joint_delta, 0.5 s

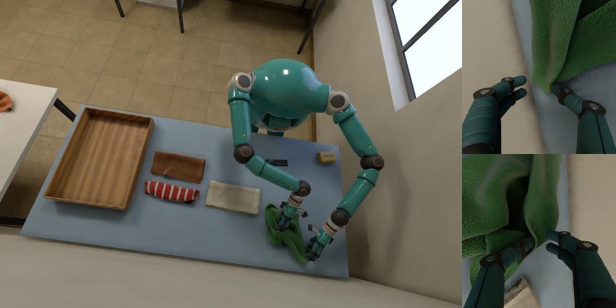R joints 104 16 -76 68 40 -85 92, 650 64 59, 65 -17 -74, 72 -19 67, 19, tips 0 -17 144, 12 19 146, -12 19 146. L joints 87 59 -72 72 -105 26 -166, 755 214 40, 69 -35 -63, -57 28 -78, 40, tips 0 29 145, 12 -28 147, -12 -28 147. Torso joints 413. Base. Camera 757 -272 1117, -38 4 -92, -13 99 10

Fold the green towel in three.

R494500498511495495509487t500506501i500492501m500492501 L500500500500500500500501t500500500i500500500m500501500 B500500500
